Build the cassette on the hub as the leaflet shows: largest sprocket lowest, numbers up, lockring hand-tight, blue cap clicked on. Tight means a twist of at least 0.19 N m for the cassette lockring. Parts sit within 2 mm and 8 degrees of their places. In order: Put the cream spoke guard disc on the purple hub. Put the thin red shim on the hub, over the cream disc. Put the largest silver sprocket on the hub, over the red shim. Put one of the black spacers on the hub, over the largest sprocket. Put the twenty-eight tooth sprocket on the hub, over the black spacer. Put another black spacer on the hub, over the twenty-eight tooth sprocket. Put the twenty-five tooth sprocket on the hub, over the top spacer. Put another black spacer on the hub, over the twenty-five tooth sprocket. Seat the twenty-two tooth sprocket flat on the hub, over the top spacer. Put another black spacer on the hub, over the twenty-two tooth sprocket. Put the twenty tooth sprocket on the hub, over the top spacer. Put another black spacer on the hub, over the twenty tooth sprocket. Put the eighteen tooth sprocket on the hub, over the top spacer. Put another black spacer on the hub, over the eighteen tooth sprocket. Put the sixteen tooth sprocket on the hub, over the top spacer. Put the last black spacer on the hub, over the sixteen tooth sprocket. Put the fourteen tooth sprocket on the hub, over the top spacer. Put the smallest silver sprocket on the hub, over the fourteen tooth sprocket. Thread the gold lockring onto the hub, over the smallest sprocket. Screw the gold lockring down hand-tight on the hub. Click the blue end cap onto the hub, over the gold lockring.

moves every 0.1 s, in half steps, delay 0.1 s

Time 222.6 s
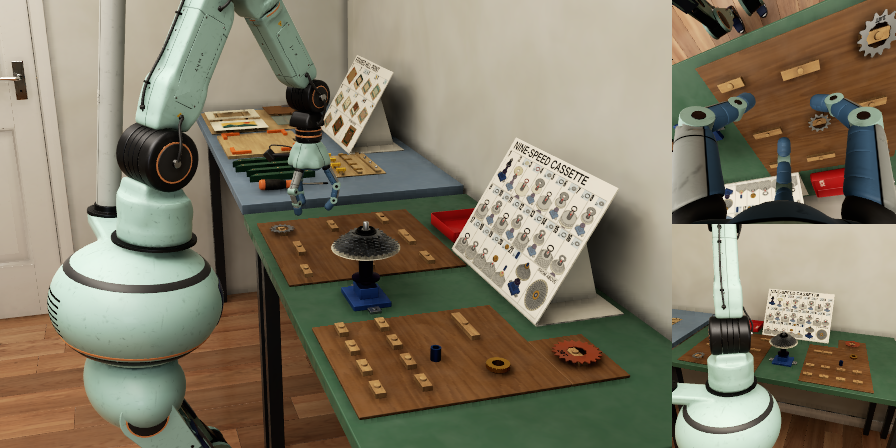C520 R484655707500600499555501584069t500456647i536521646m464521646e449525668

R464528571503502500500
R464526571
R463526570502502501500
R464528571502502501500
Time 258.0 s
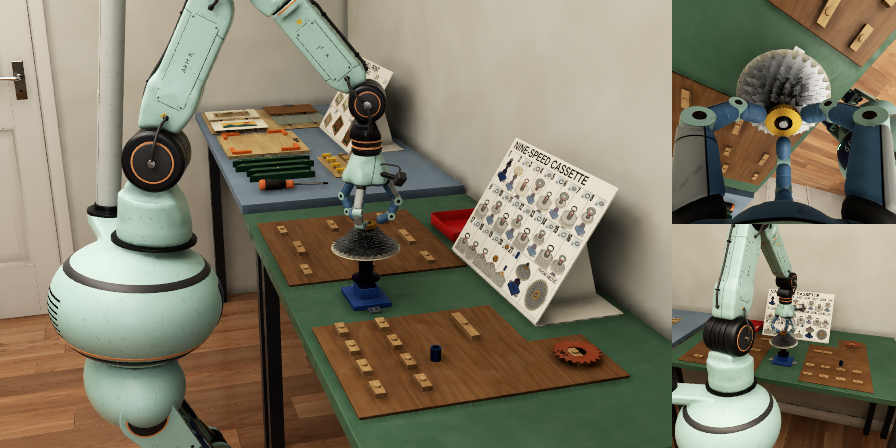C520 R516645642500600501403500476042t500470632i525514633m475514632e454522642

R500500500500414500500
R500500500501394498500
R500500500503390500500
R500500500503390500500
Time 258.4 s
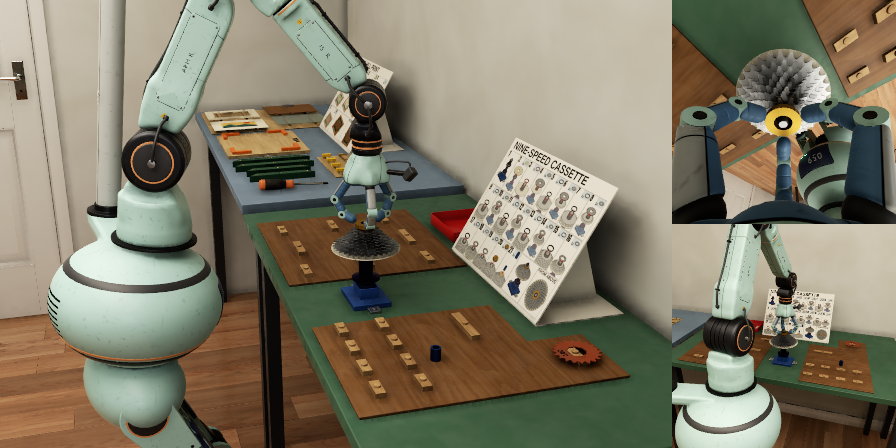C520 R516645642500600501436500423042t500470632i525514633m475514632e454522642

R500500500501390498500
R500500500501388498500
R500500500501390498500
R501500498501392498500
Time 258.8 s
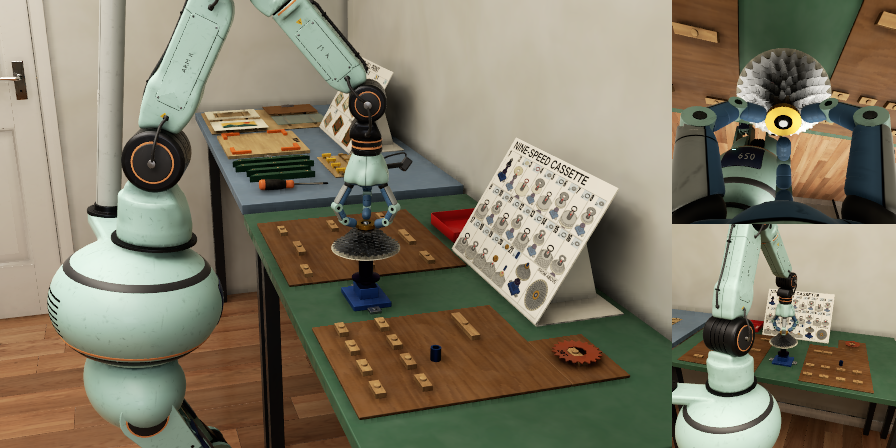C520 R516645642499600501514501401042t500470632i525514633m475514632e454522642

R500500500501392498500
R500500500501390498500
R500500500500388500500
R500500500500390500500
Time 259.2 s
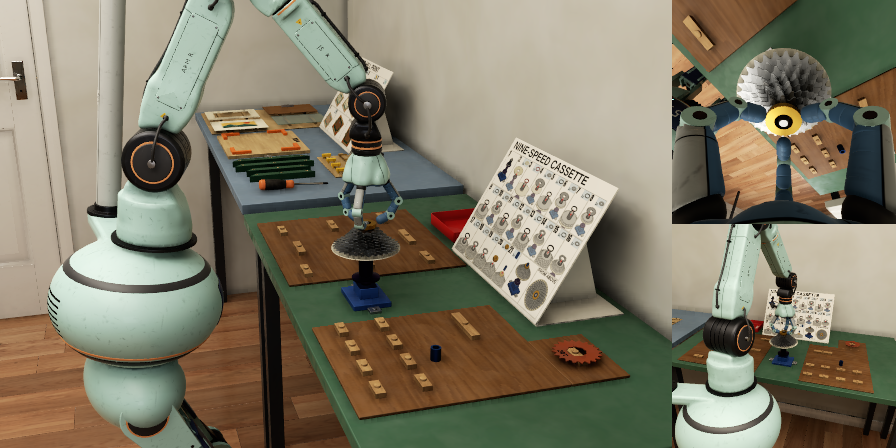C520 R516645642500600501582500443042t500470632i525514633m475514632e454522642

R500500500503392500500
R500500500503390500500
R500500500501390498500
R500500500501390498500
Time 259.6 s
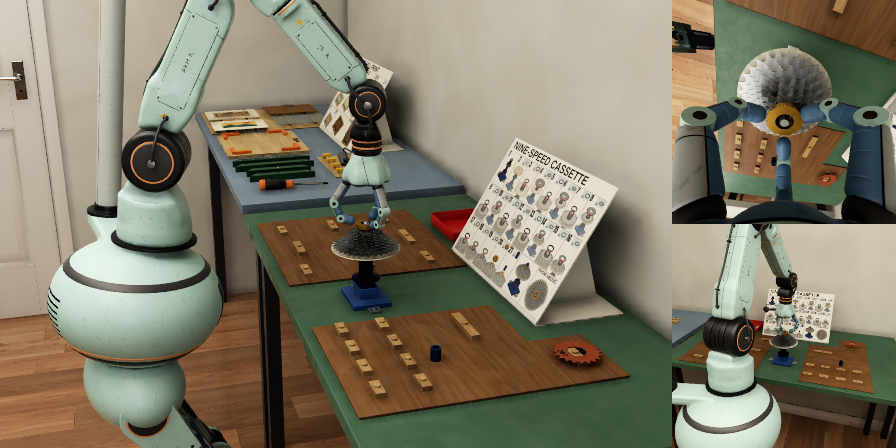C520 R516645642499600501597500522042t500470632i525514633m475514632e454522642

R500500500501390498500
R500500500501390498500
R500500500501390498500
R500500500500390500500
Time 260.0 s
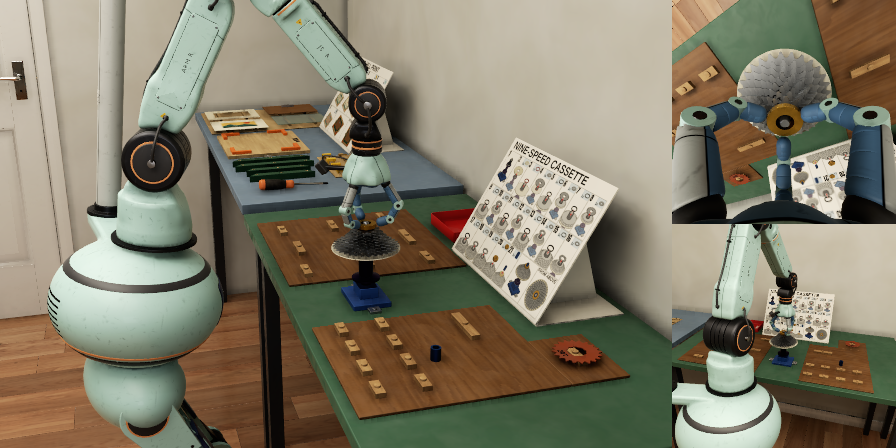C520 R516645642500600501558499581042t500470632i525514633m475514632e454522642

R500500500500388500500
R502500501501390498500
R500500500501390498500
R500500500501390498500
